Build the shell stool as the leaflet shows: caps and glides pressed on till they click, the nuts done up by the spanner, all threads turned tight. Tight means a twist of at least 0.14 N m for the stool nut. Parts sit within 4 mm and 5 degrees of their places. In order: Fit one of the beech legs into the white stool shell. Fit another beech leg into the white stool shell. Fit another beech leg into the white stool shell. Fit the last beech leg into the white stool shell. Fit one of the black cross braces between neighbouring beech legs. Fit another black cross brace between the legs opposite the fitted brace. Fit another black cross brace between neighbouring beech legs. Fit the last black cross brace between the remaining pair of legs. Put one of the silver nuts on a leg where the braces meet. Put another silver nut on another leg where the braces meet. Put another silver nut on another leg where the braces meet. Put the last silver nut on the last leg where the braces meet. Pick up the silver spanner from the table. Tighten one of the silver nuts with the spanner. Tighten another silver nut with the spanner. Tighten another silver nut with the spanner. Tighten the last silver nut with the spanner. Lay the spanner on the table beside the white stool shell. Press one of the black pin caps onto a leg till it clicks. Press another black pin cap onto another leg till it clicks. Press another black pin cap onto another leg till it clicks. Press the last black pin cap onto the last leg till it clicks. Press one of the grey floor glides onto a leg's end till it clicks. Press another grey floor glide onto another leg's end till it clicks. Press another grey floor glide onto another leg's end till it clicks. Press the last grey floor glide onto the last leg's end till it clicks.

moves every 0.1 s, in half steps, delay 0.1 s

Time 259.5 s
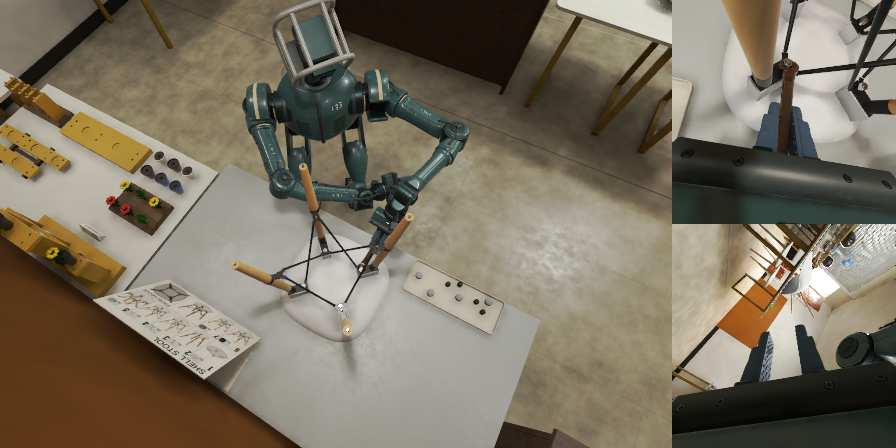C566 R559804428594510534480437575027e437773409 L516787354450573453421485560013e584759441

L516502495496526498500
L507500512499502498500
L492496526501474497500
L475496528501452497500
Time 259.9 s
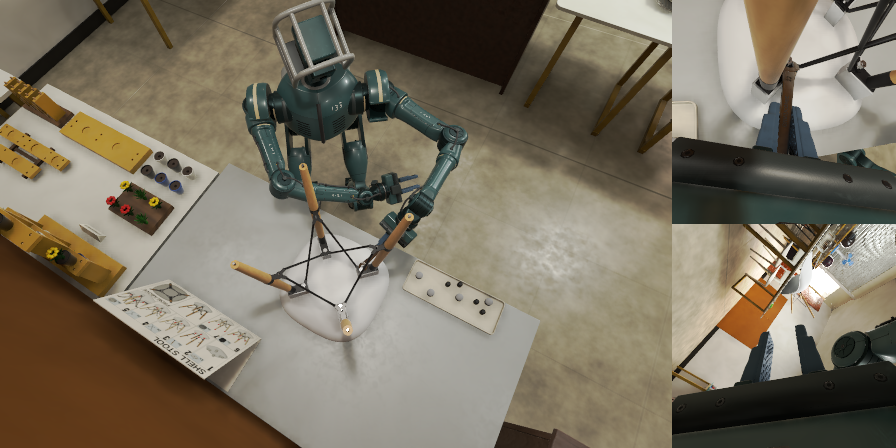C566 R559804428594510534480437575027e437773409 L519787354446573458429487569013e585759442

L465496527499444498500
L459498521500442500500
L455498514500440500500e472492468
L456502507498440501500
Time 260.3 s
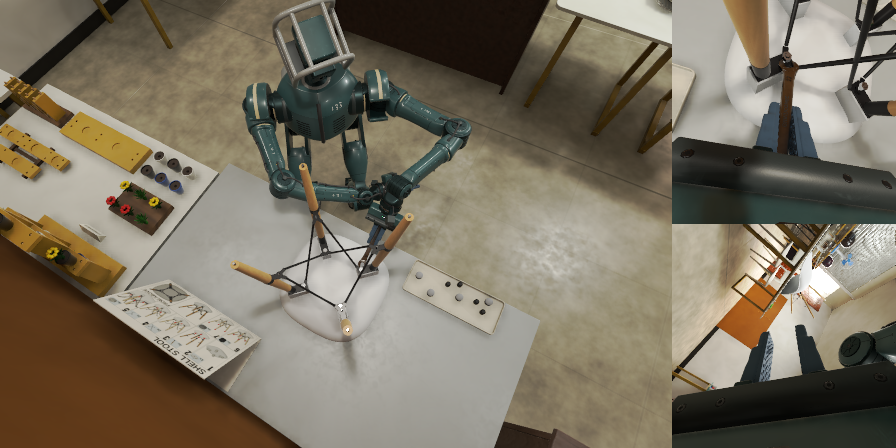C566 R559804428594510534480437575027e437773409 L511787359468573440407488534013e583755440

L464502502498450501500
hold
L497498499500494500500
hold
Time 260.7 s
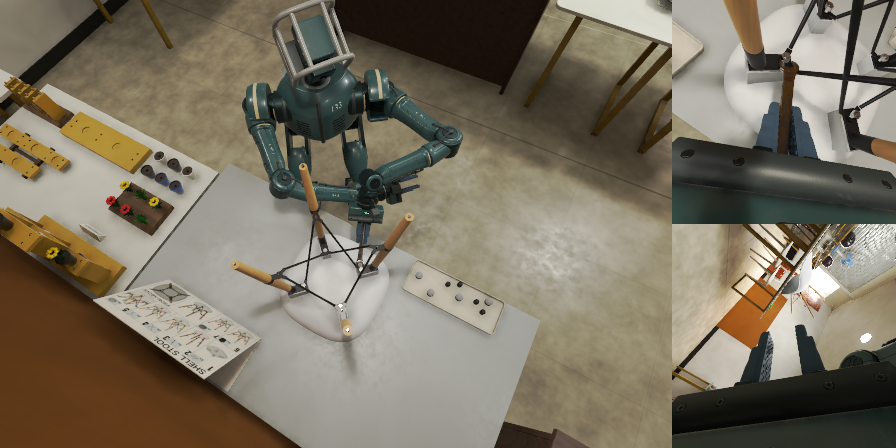C566 R559804428594510534480437575027e437773409 L505787360486573433401487507013e577754434

hold
L488500500500490500500
L478498499500478500500
L475498496500470500500
